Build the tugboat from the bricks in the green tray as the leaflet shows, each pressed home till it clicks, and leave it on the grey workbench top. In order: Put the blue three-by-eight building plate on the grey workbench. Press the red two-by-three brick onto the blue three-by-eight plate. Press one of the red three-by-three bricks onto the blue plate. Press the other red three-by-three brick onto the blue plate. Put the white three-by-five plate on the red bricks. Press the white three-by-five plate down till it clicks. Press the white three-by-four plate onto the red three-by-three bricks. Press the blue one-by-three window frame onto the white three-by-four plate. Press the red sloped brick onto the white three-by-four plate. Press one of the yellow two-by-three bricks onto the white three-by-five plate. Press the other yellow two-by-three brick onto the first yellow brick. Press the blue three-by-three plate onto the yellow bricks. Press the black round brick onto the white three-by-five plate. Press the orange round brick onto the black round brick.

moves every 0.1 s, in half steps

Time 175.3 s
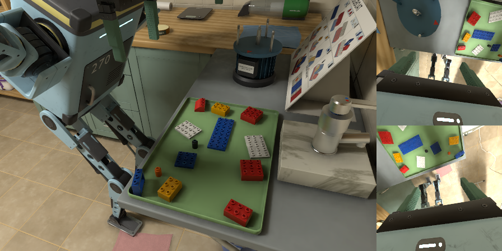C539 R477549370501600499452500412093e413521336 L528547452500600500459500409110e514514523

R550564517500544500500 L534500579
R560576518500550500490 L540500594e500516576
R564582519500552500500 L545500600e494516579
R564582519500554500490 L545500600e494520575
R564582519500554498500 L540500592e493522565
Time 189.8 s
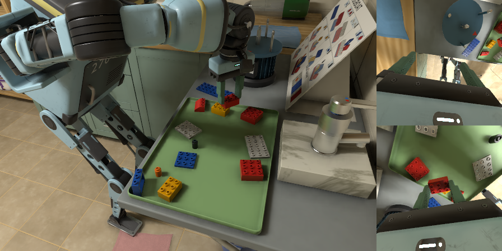C539 R527602403500600499411500454046e463537365 L545547490500600500460500408110e513522553

R507506604500460500500
R506510600502460500500e533512561
R505520586502466500500e528512557
R505526568500474500500
R502526538500486500500
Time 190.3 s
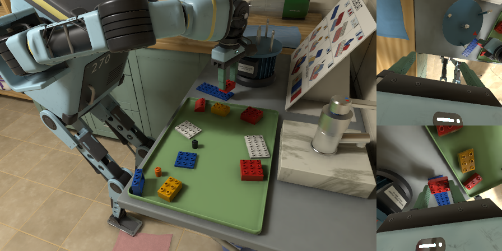C539 R529606429500600500432500426046e472541381 L545547490500600500460500408110e513522553

R499522514500494500500
R500514502
hold
hold
hold
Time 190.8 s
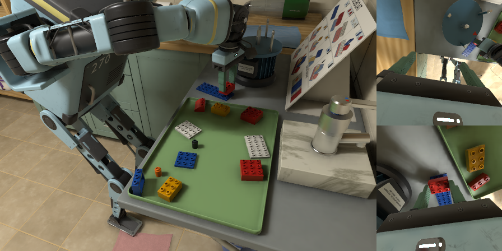C539 R529609433500600500436499423046e473543382 L545547490500600500460500408110e513522553

R500508498
R500514498
R500516498502500500500
R500512498
R500512500
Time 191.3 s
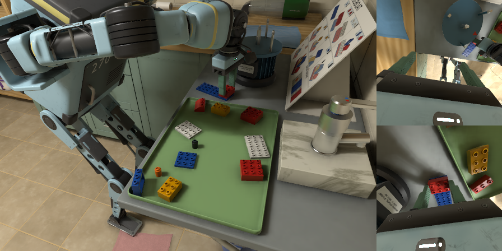C539 R529612432500600501436500423046e473544381 L545547490500600500460500408110e513522553

R500512500
R500516500500502500500
R500520500
R500524500
R500526500
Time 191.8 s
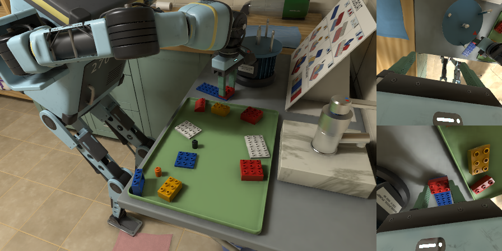C539 R529613432500600500436501424046e473545381 L545547490501600500460500408110e513522553

hold
R500522500500500500500
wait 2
R500512500
R500504500500500500514
R500502500
R500498500
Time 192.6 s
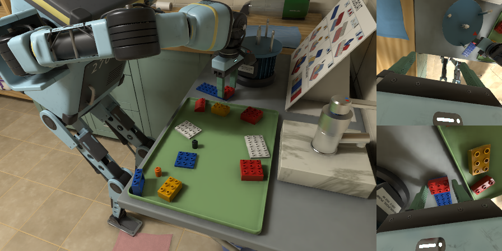C539 R529614432500600500436500423060e473545381 L545548490500600500460500408110e513523553

hold
hold
hold
R500490500
R502476498e496484500
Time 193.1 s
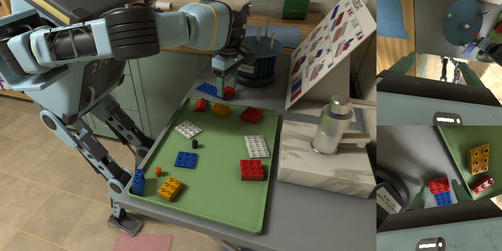C539 R529613432500600500436500424060e473545381 L545547490500600500460500408110e513522553

R507460487e494476499
R513454470e491478491
R526462443e490488481
R538478420e491504475
R546492405e496510480
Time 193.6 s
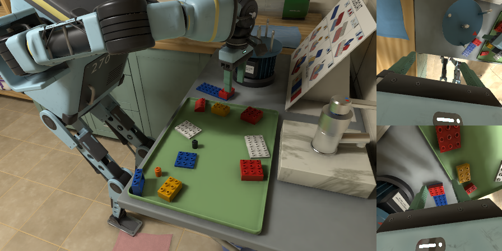C539 R533603423501600500436501424060e470541378 L545547490501600500460500409110e513522553

R546506403
R541516413
R531524430
R518528458
R510524483
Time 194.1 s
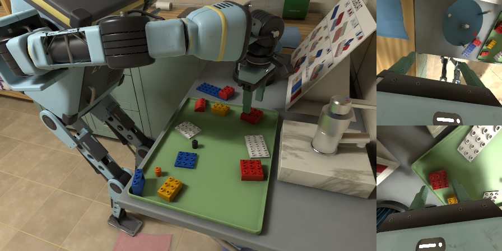C539 R543607400500600501436500424060e471547375 L545547490500600500460500408110e513523553

R504514496
hold
hold
hold
R500510504
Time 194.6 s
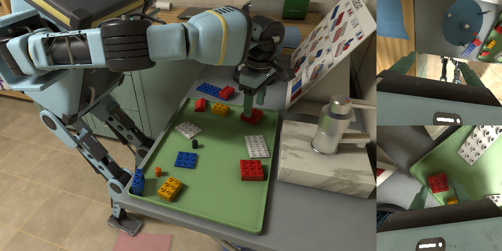C539 R544609399500600500435500424060e471548375 L545547490500600500460500408110e513523553

R499520506
R499524506
R500520502
R500512500
hold
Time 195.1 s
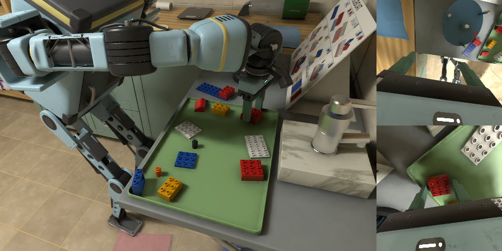C539 R544614400500600500435500424060e471551375 L545547490500600500460500408110e513523553

hold
R500500500500498500460
R500500500500498500460
R500500500500500500460
R500500500500502500490
R500500500500500500490
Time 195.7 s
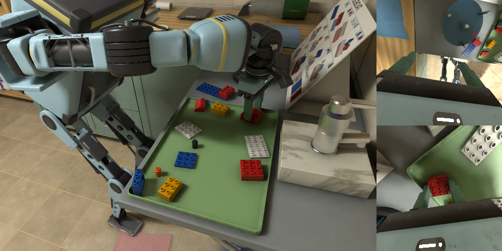C539 R544614400500600500436500423046e471551375 L545547490500600500460500408110e513523553

R500500500500500500490
hold
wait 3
R500488500
R498476502
R493460509e496470500
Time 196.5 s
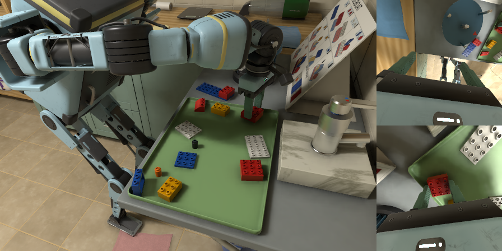C539 R544612401500600500436500423046e471550375 L545547490500600500460500408110e513523553

R486452522
R473454547
R457466573
R449476586
R445486590e499474514
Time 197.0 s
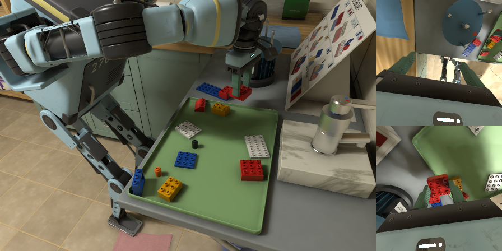C539 R535601415501600500436500423046e469541375 L545548490500600500460500408110e513522553

R445494590500500502500e500476520
R447502588e502482524
R454512577e507488527
R462522562e508500523
R478526537
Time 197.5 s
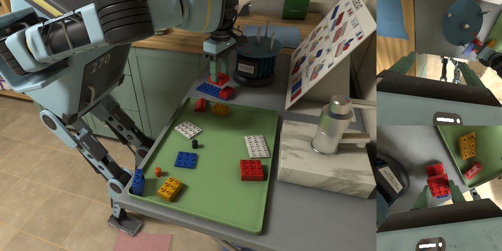C539 R523602436500600499436500423046e471537381 L545547490500600500460500409110e513522553

R492524515
R498514502
hold
hold
hold
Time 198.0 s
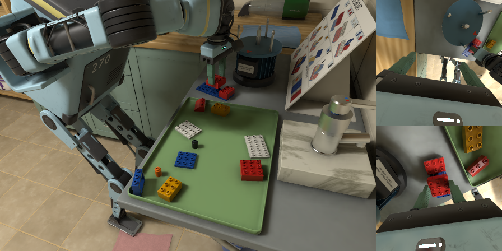C539 R521606439500600500436500423046e471538382 L545547490500600500460500408110e513523553

R502510500
R502520500
R502524498
R504522498
R502518498
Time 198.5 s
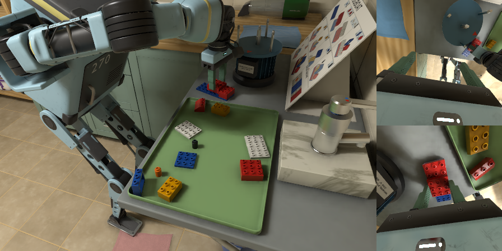C539 R521611439500600500436500423046e472541382 L545547490500600500460500408110e513523553

R500514500
R500510500
R500510500
R500514500
R500518500
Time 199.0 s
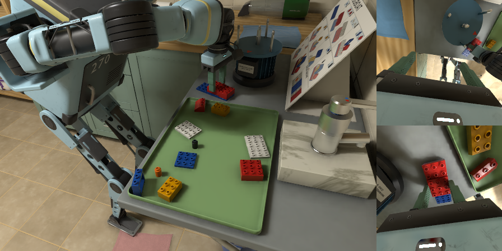C539 R521613439501600500436500423046e472542382 L545547490501600500460500408110e513522553

R500524500
R500528500
R500530500
R500528500
R500530500
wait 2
R500516500
R500504500500498500514e500496502
